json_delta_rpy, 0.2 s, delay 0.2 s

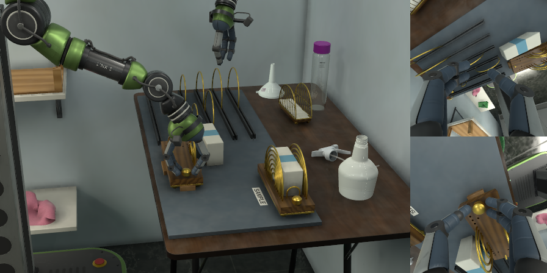R 394 -281 67, 0 0 -100, -94 34 0, 26, tips 0 -22 145, 12 21 146, -12 21 146. L 551 50 250, 0 0 -100, -53 -85 1, 31, tips 0 25 145, 12 -23 146, -12 -24 146. Base. Camera 180 -1815 888, 15 89 -43, 99 -17 1

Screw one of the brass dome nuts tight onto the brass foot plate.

{"right": {"position": {"x": -0.2, "y": 0.8, "z": 0.3}, "rotation": {"roll": 0.1, "pitch": 0.1, "yaw": -11.4}, "grip": 0.16, "thumb": {"thumb_x": 0.0, "thumb_y": -1.6, "thumb_z": 1.1}, "index": {"index_x": 0.0, "index_y": 2.6, "index_z": 0.1}, "middle": {"middle_x": 0.0, "middle_y": 2.0, "middle_z": -0.9}}}
